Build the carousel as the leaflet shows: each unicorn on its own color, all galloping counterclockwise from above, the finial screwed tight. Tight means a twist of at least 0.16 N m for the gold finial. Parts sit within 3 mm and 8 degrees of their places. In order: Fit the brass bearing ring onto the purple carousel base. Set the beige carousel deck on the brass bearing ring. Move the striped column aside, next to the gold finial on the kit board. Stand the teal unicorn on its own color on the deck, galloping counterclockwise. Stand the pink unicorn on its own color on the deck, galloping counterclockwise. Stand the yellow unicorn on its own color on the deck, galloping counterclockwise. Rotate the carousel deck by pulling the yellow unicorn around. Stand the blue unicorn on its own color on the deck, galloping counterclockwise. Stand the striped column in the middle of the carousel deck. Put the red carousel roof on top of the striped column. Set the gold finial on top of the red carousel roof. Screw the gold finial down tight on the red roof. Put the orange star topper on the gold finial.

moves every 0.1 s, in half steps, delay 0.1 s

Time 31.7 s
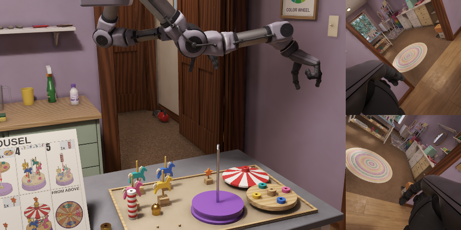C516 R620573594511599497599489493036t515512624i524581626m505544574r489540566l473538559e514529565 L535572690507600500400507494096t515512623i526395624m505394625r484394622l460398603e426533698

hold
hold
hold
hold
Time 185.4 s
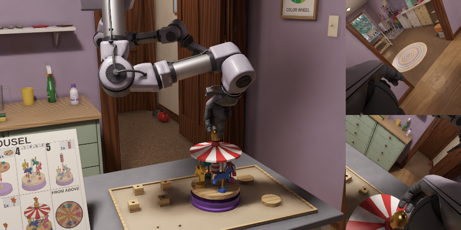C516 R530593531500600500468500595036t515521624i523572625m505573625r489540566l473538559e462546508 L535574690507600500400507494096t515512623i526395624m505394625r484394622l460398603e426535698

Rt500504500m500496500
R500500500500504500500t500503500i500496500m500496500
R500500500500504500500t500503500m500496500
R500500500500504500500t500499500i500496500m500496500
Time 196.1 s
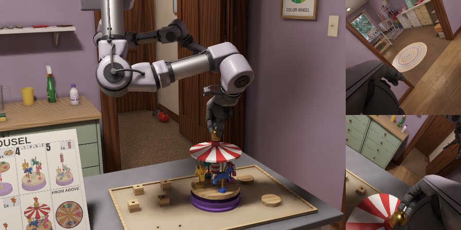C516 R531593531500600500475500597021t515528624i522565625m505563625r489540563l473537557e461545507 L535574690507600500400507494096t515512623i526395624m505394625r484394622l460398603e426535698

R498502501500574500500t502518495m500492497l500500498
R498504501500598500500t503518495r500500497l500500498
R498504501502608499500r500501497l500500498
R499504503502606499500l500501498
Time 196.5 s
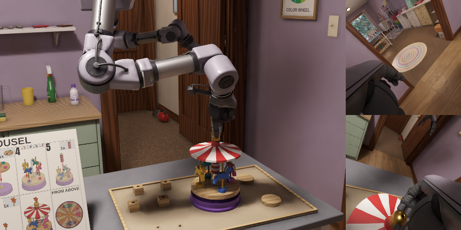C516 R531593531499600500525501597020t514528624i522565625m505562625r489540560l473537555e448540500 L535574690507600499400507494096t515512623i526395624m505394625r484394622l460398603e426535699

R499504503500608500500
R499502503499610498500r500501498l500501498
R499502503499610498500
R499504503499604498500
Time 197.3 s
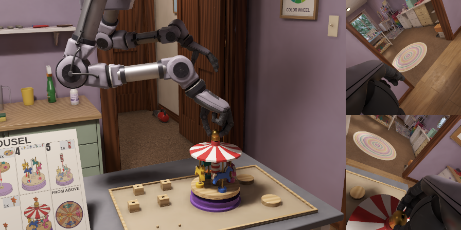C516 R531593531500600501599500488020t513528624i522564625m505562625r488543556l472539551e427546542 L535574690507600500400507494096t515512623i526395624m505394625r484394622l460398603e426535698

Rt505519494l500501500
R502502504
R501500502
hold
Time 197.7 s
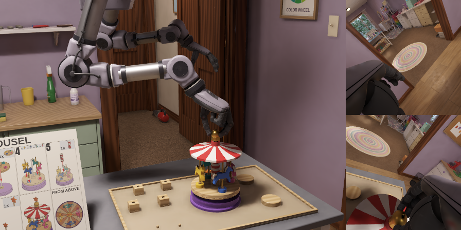C516 R531593531500600500599500484020t514528624i522564625m505562625r488543555l472540551e427546545 L535574690507600500400507494096t515512623i526395624m505394625r484394622l460398603e426535698

hold
hold
R501500502
hold
hold
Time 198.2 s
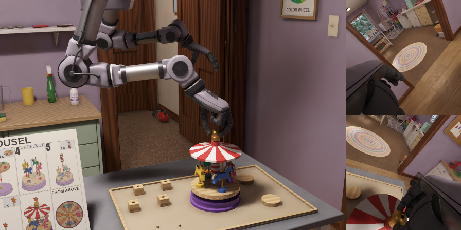C516 R531593531500600500599500484020t515528624i522565625m505562625r488543555l472540551e427546545 L535574690507600500400507494096t515512623i526395624m505394625r484394622l460398603e426535698

hold
Rt503518495m500494498
R502502504500498500500t502509498i500496499m500497499
R502504505500494500500t500500499i500501500m500499500
R502504504502494499500t500499500m500501500
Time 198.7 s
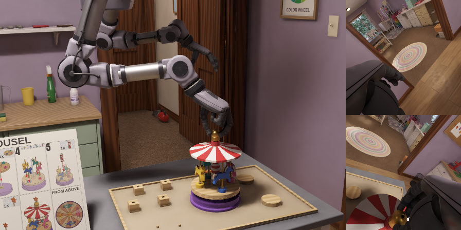C516 R531593531500600500599500485021t515527624i522565625m505562625r488543555l472540551e427546545 L535574690507600500400507494096t515512623i526395624m505394625r484394622l460398603e426535698

R502502504500490500500i500501500
R502502504500474500500t500501500i500501500m500502500
R501502502501452502500t501500500i500502500
R499502498501424502500t501496500i501505500m500506500r500499501l500500501
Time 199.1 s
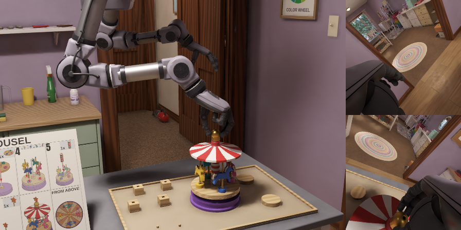C516 R531593532500600500600500500026t514524624i522566625m505564625r488543555l472540551e427546541 L535574690507600500400507494096t515512623i526395624m505394625r484394622l460398603e426535698

R500500500502402499500t501494500i501506500m500510500r500498505l500499504
R500498500502392499500t500495500r500499505l501497506
R499498498502390499500t500499500m500504500r500499505l501498506
R500500500503392501500r500499505
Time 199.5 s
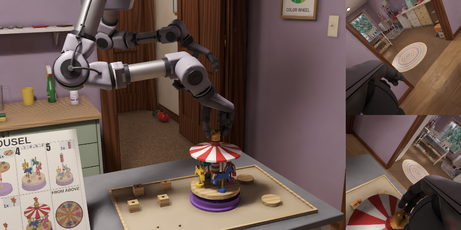C516 R531593531500600499576500565039t515519624i523572625m505574625r488542560l473538556e432542512 L535574690507600500400507494096t515512623i526395624m505394625r484394622l460398603e426535699

R500500500503390501500m500499500r500499505l500500502
R502498499503392501500r500499503
R502498499503392501500l500500501
R502498499503412501500r500500501
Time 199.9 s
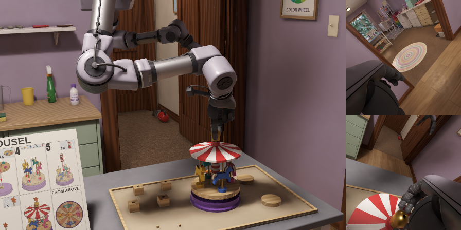C516 R530594531500600500506500600038t515520624i523573625m505573625r489540565l473538559e450541500 L535574690507600500400507494096t515512623i526395624m505394625r484394622l460398603e426535698

R501498502501438502500
R500498500499464503500
hold
R499500498500498500500
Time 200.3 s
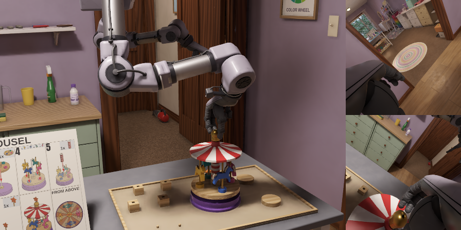C516 R531593532500600501468499595037t515520624i523573625m505573625r489540566l473538559e462545508 L535574690507600500400507494096t515512623i526395624m505394625r484394622l460398603e426535698

hold
hold
R501500502498502501500t500501500i500499500m500499500
R500498500t500504500i500496500m500496500
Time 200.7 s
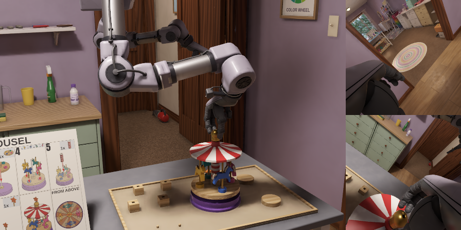C516 R531593531500600501467499595037t515520624i523573625m505573625r489540566l473538559e462545508 L535574690507600500400507494096t515512623i526395624m505394625r484394622l460398603e426535698

R500498500500504500500m500496500
R500500500500504500500t500504500i500496500m500496500
R500500500t500503500i500496500m500496500
R500500500500504500500t500503500i500496500m500496500
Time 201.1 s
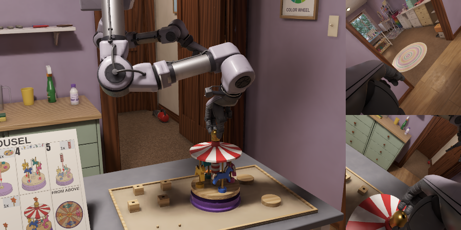C516 R531593531500600500470500595028t515525624i522568625m505568625r489540566l473538559e462545508 L535574690507600500400507494096t515512623i526395624m505394625r484394622l460398603e426535698

R500500500t500499500i500496500m500496500
R500500500500504500500i500501500m500495500
Rt500503500i500499500m500499500
R500500500500506500500t501512498i500495499m500497498r500500498l500500498
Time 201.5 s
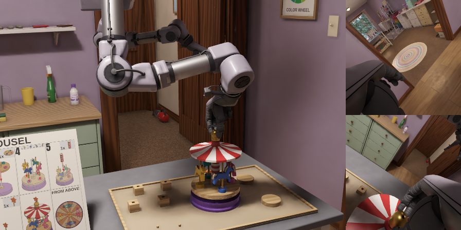C516 R531593531500600500472500596026t515524624i522566625m505564625r489540566l473538559e461545507 L535574690507600500400507494096t515512623i526395624m505394625r484394622l460398603e426535698

R500502500500524500500t501515496i499493498m500495497r500500497
R500502500500548500500t500511497i500495498m500496498r500500497l500500497
R500502500500574500500t501512497i500494498m500496499r500500497
R500504500500596500500t502513496i499493498m500495498r500500497l500500498
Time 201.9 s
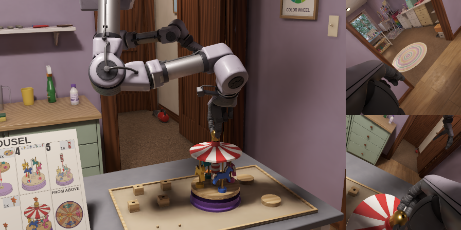C516 R531593531499600500497500600022t514527624i522565625m505563624r489541563l473538557e457543504 L535574690507600500400507494096t515512623i526395624m505394625r484394622l460398603e426535699

R498502501499608498500t502516496i499492498m500494498r500500497l500500498
R499502503499610498500t503517495i499491498m500493498r500500497l500500498
R501502502501610497500r500501497l500501498
R501502502499608498500r500501497l500501498
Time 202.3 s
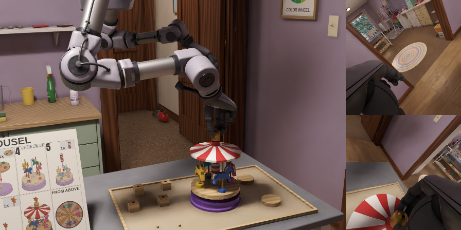C516 R531593531499600500568501573021t514528624i522564625m505563624r489541559l473538554e439539502 L535574690507600499400507494096t515512623i526395624m505394625r484394622l460398603e426535699

R501504502499608498500t503518495l500501498
R501504502497604499500
R499502503497588499500r500501499l500501498
R501502502498564501500
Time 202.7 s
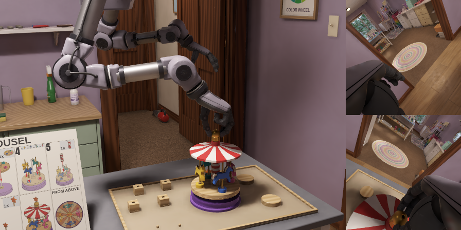C516 R531593531500600501600500505021t514527624i522564625m505562624r488542557l472539552e427545531 L535574690507600500400507494096t515512623i526395624m505394625r484394622l460398603e426535698

R501502502498534501500
hold
hold
hold
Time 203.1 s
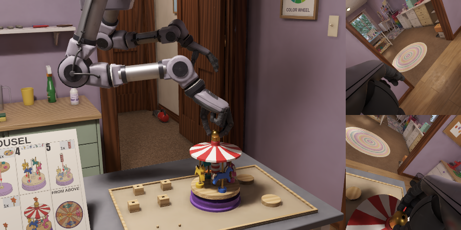C516 R531593531500600500599500483021t514527624i522564625m505563625r488542556l472540551e427546545 L535574690507600500400507494096t515512623i526395624m505394625r484394622l460398603e426535698

R501502502500498500500t502509498i500496499m500497499
R501504502500494500500t499500500i500499500m500499500
R501504502499492503500t500499500i500501500m500501500
R501502502499490503500
R498502501500474500500t501500500i500501500m500502500
